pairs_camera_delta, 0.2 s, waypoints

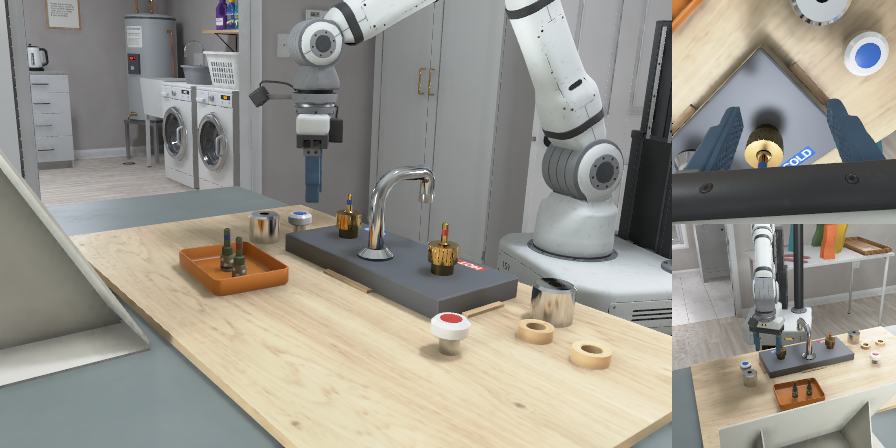R -35 -55 1014, -2 97 26, 3 -26 97, 68. Camera 1117, 3 -97 -26

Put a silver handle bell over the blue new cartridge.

position x=-26 y=-4 z=+13 rotation rx=+0.2 ry=-8.6 rz=-1.8
